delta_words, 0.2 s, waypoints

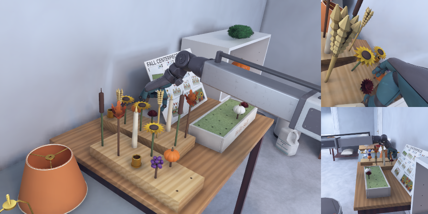R 9 458 972, 1 100 3, -99 0 15, 58, tips 15 11 122, 24 84 123, 6 85 123, -9 31 78, -18 32 70. Base. Camera 579, 4 42 90, 100 -9 0

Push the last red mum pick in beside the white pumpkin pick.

R right 2 down 23 away 1 cw 1 close 4t500503500i500498500m500499500r500499498l501499499 B500500500
